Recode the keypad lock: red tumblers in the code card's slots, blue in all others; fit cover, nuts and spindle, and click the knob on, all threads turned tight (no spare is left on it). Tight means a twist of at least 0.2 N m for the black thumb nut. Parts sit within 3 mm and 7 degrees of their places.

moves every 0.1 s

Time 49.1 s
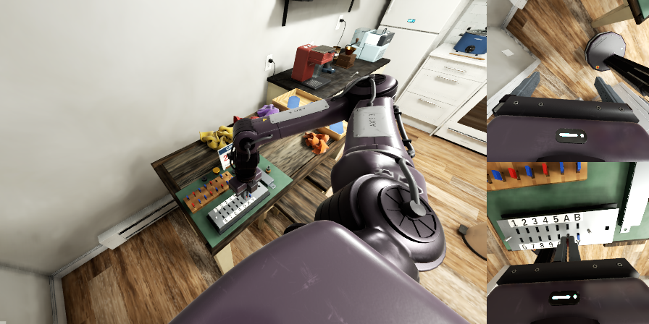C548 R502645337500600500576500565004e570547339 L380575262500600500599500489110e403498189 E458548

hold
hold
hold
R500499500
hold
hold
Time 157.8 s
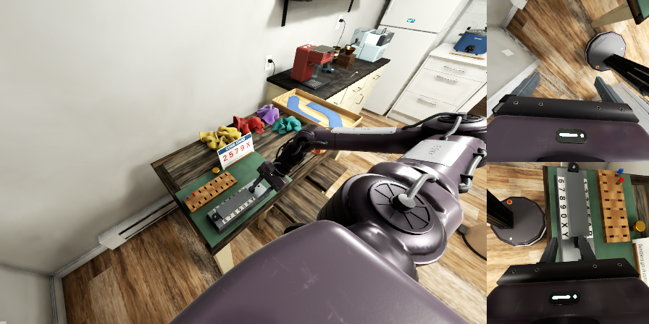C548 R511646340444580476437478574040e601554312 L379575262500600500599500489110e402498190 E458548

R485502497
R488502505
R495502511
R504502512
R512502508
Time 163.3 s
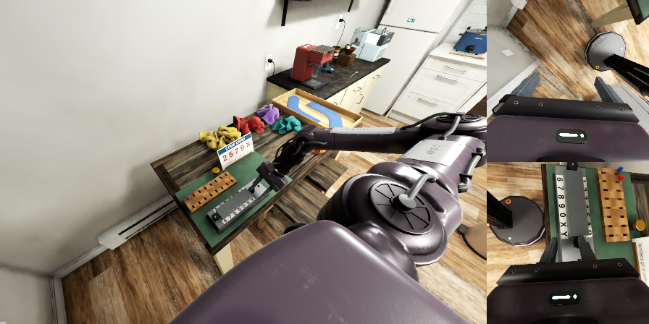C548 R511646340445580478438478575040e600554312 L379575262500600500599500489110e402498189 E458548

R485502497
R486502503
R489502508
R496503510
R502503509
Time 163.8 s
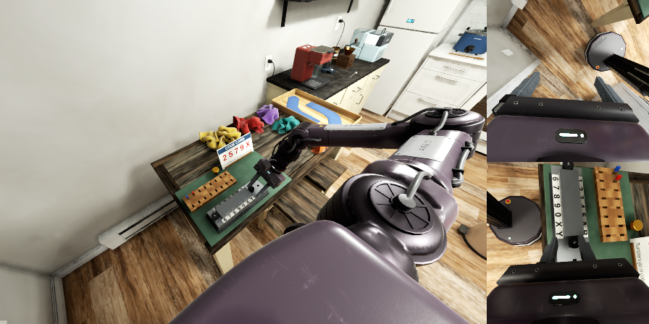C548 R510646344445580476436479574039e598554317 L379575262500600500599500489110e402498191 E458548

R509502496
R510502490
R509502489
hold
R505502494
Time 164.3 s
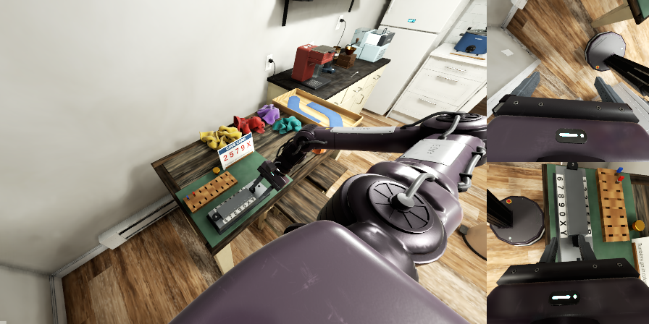C548 R513646341444580477437477574040e601554313 L380575262500600500599500489110e402498190 E458548

hold
R501502496
R497502493
R492502489
R487502492
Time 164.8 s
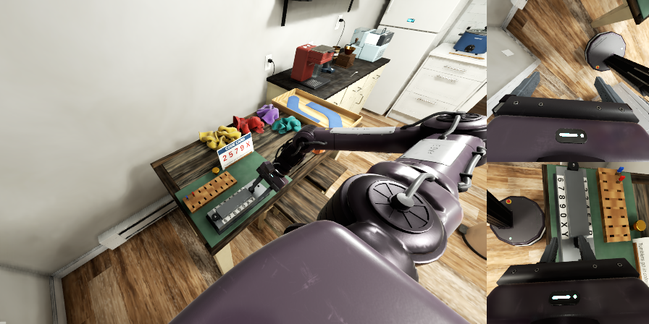C548 R511646340445580478437478575039e600554313 L379575262500600500599500489110e402498190 E458548

R484502498
R486502504
R489502510
R495503511
R503503508
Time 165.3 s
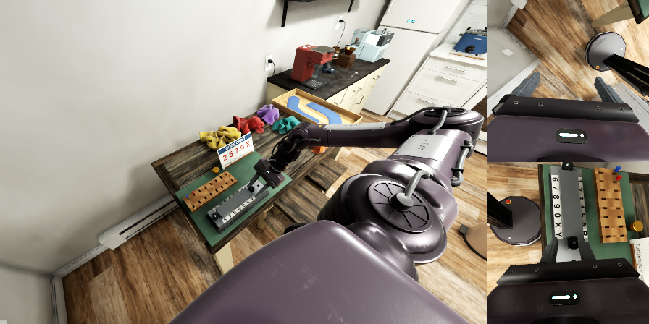C548 R510646344445580476436479574039e598554317 L379575262500600500599500489110e402498191 E458548

R511502495
R512501490501500499493e507505491
R510494489503497493500
R505487494507495487500
R498488503509493485500
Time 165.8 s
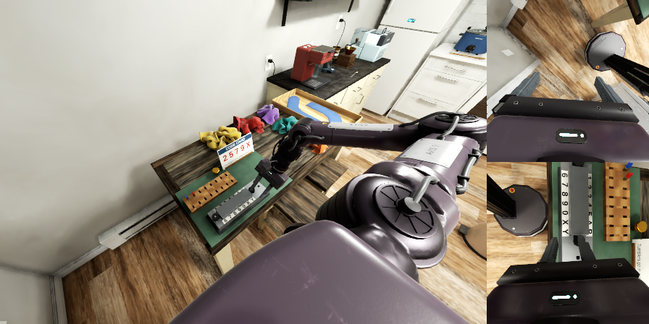C548 R512644341456587479430481569033e599555314 L379575262500600500599500489110e402498190 E458548

R494496509509493485500
R492501512509493485500
R492502512509493486500
R495501509509493486500
R498502505509493486500
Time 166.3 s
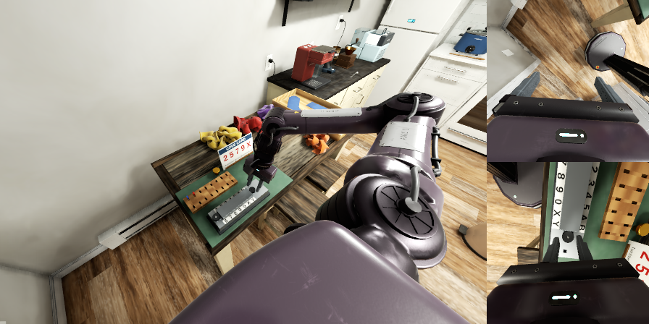C548 R510644347484598491418492556032e588552328 L380575262500600500599500489110e403498189 E458548

R499504502510493486500
R500506500509493486500
R500508499505496491500
R500509499502499497500
R501508499
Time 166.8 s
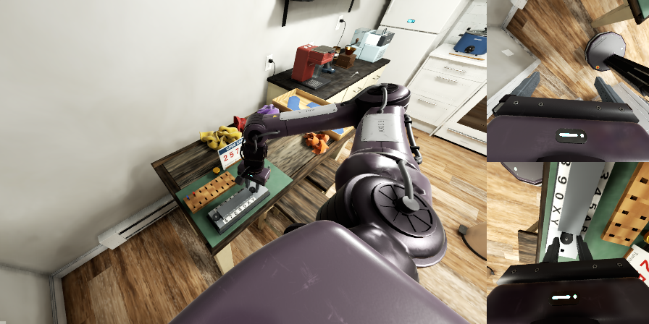C548 R510649348500600500413500549032e577551336 L380575262500600500599500489110e403498189 E458548

R501505498
R501503498
hold
hold
R500499499500500500467
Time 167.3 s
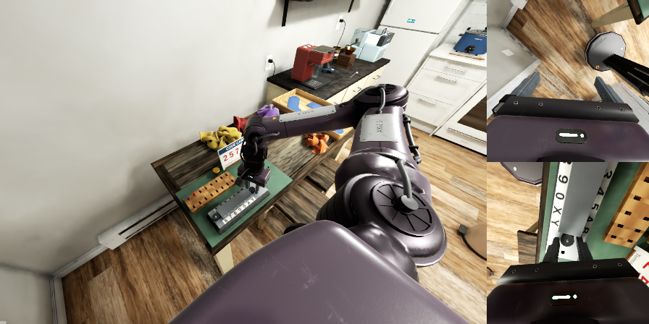C548 R510650348500600500413500549032e576551336 L380575262500600500599500489110e403498189 E458548

R500499499
hold
hold
hold
hold
R500499499500501501500
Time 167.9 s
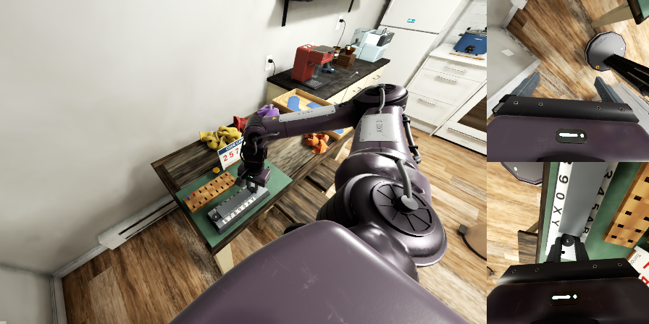C548 R510650348500600500413500549023e576551336 L380575262500600500599500489110e403498189 E458548

R500499499500508501500
R500499499500516500500
R500499499500519500500
R500499499501520500500
R500499498501520500500e498498502
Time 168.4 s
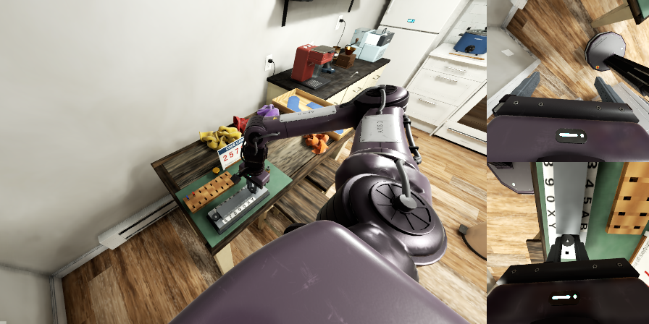C548 R510650348500600500429500570023e576552336 L380575262500600500599500489110e402498190 E458548

R500499498500519500500
R500499499500512501500
R500499499500505501500
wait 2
R500499499500501500510
hold
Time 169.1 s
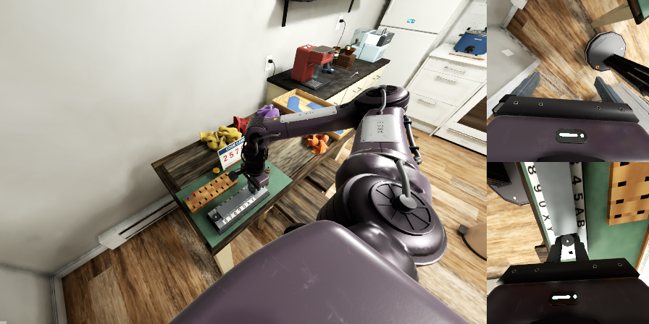C548 R510650347500600500442500581023e577552336 L380576262500600500599500489110e402498190 E458548

hold
hold
hold
hold
R501496498
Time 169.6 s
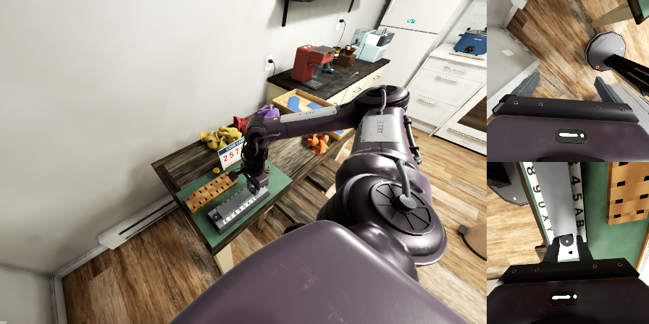C548 R510650347500600500442500582033e577552336 L380576262500600500599500489110e402498189 E458548

R500490499
R501487500
R502486502
R506489509500499500500
R513495520500498500500
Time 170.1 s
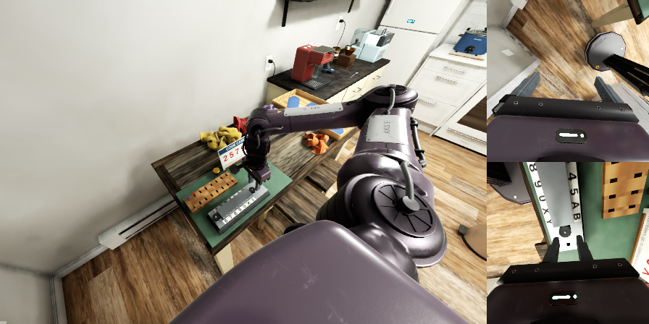C548 R512644351500600500442500581033e579551335 L380576262500600500599500489110e403498190 E458548

R519499530500497500500
R523500536500497500500
R524499539501497500500
R524499539501497500500
R522503536501497500500
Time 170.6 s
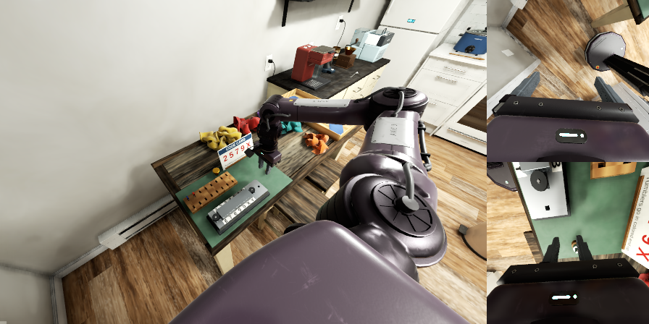C548 R524645371500600500437500578033e582551332 L380576262500600500599500489110e402498189 E458548

R519510532500497500500
R515517524
R508521513501499499500e489501508
R503520505e490500507
R500515500
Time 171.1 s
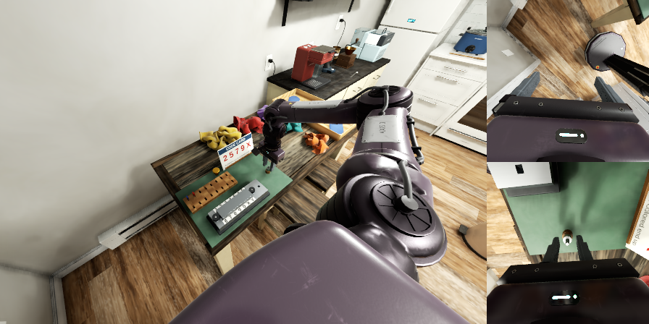C548 R530654381500600500435500576033e578551335 L380575262500600500599500489110e402497189 E458548

R501509498
hold
hold
hold
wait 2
R499499499
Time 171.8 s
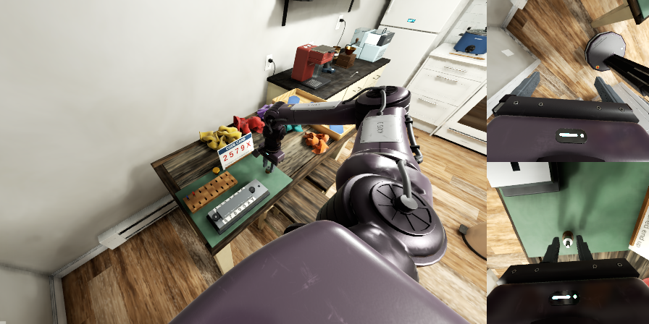C548 R530656381500600500435500576033e578552335 L380575262500600500599500489110e403498189 E458548

hold
hold
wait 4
R499498498500500500467
hold
hold
